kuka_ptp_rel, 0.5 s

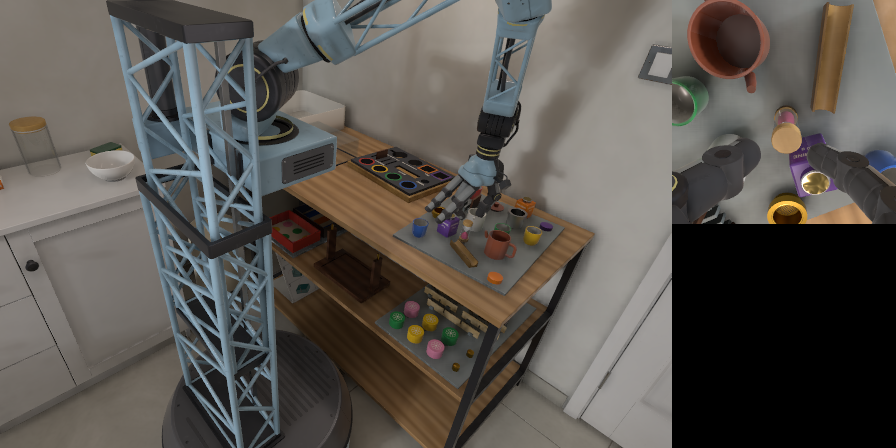R joints 55 53 35 114 -58 32 -133, 587 -266 889, 1 1 -100, -90 44 0, 36, tips 0 -31 176, 30 123 159, 0 29 178, -30 122 159. Torso joints 632. Base. Camera -413 -721 1499, 59 59 -55, 73 -68 5

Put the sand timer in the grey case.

PTP_REL {A1 -0.44, A2 1.36, A3 -0.78, A4 -0.42, A5 -1.60, A6 -0.65, A7 1.14}
GRIP(36.4)
SET_torso({t1 1.0})
